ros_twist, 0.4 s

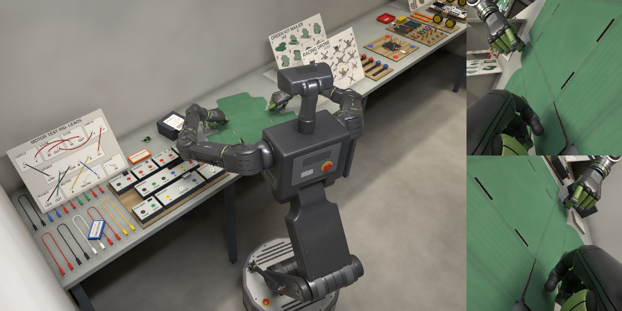R 604 -204 857, 33 16 -93, -3 99 16, 14, tips 18 26 108, 17 66 108, 6 44 74, -10 40 66, -22 39 59. L 615 117 857, 33 -17 -93, 8 98 -16, 14, tips 19 -26 108, 17 -66 108, 6 -44 74, -10 -41 66, -22 -39 60. Base. Camera -917 671 2212, 67 -27 -69, -41 -91 -3

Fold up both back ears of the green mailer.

right_twist: {linear: {x: -0.003, y: 0.029, z: 0.061}, angular: {x: 0.27, y: -0.01, z: 0.09}}
right_gripper: {position: 0.011}
right_thumb: {thumb_x: 0.001, thumb_y: 0.003, thumb_z: -0.003}
right_index: {index_x: 0.000, index_y: 0.000, index_z: 0.000}
right_middle: {middle_x: 0.000, middle_y: 0.000, middle_z: 0.000}
right_ring: {ring_x: 0.000, ring_y: 0.000, ring_z: 0.000}
right_little: {little_x: 0.000, little_y: 0.000, little_z: 0.000}
left_twist: {linear: {x: -0.005, y: -0.029, z: 0.059}, angular: {x: -0.27, y: 0.02, z: -0.09}}
left_gripper: {position: 0.000}
left_thumb: {thumb_x: -0.001, thumb_y: -0.005, thumb_z: -0.003}
left_index: {index_x: 0.000, index_y: 0.000, index_z: 0.000}
left_middle: {middle_x: 0.000, middle_y: 0.000, middle_z: 0.000}
left_ring: {ring_x: 0.000, ring_y: 0.000, ring_z: 0.000}
left_little: {little_x: 0.000, little_y: 0.000, little_z: 0.000}
cmd_vel: {linear: {x: 0.000, y: 0.000}, angular: {z: 0.000}}
